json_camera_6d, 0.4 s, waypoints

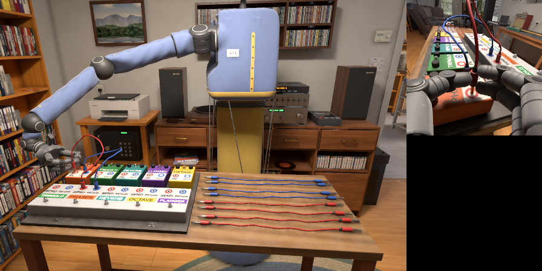R -542 120 1026, 90 32 -31, -40 26 -88, 6, tips 0 -15 159, 15 14 159, -15 13 161. Base. Camera 537, -1 -95 -33
{"arm": {"position": [-0.542, 0.120, 1.026], "rotation": [0.201, -0.912, -0.357, -0.398, 0.257, -0.881], "gripper": 0.006, "thumb": [0.000, -0.015, 0.159], "index": [0.015, 0.014, 0.159], "middle": [-0.015, 0.013, 0.161]}, "base": [0.000, 0.000, 0.000]}

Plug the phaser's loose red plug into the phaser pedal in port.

{"arm": {"position": [-0.542, 0.133, 1.031], "rotation": [0.200, -0.912, -0.358, -0.398, 0.258, -0.880], "gripper": 0.000, "thumb": [0.000, -0.004, 0.152], "index": [0.015, 0.009, 0.156], "middle": [-0.015, -0.001, 0.153]}, "base": [0.000, 0.000, 0.000]}
